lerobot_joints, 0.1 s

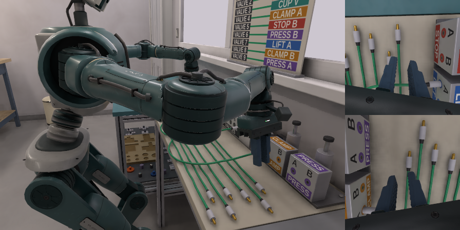R joints 82 57 -85 102 -106 95 -62, 476 -322 876, 7 -20 -98, -96 -28 -1, 20. L joints 89 53 -91 104 79 -95 127, 467 283 891, 6 20 -98, 97 -25 1, 20. Torso joints 331. Base. Camera 140 -765 1184, 20 92 -34, 98 -22 0
{"right_j1.pos": 82.1, "right_j2.pos": 56.8, "right_j3.pos": -84.6, "right_j4.pos": 101.8, "right_j5.pos": -105.5, "right_j6.pos": 95.0, "right_j7.pos": -62.0, "right_grip.pos": 18, "left_j1.pos": 89.0, "left_j2.pos": 52.9, "left_j3.pos": -90.9, "left_j4.pos": 104.4, "left_j5.pos": 79.2, "left_j6.pos": -95.2, "left_j7.pos": 126.7, "left_grip.pos": 18, "t1.pos": 331.4, "forward.pos": 0.0, "left.pos": 0.0, "turn_left.pos": 0.0}

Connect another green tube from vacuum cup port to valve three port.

{"right_j1.pos": 80.9, "right_j2.pos": 57.9, "right_j3.pos": -84.5, "right_j4.pos": 100.5, "right_j5.pos": -105.2, "right_j6.pos": 95.6, "right_j7.pos": -55.4, "right_grip.pos": 18, "left_j1.pos": 87.3, "left_j2.pos": 56.1, "left_j3.pos": -91.8, "left_j4.pos": 103.0, "left_j5.pos": 78.4, "left_j6.pos": -93.9, "left_j7.pos": 131.5, "left_grip.pos": 18, "t1.pos": 331.1, "forward.pos": 0.0, "left.pos": 0.0, "turn_left.pos": 0.0}
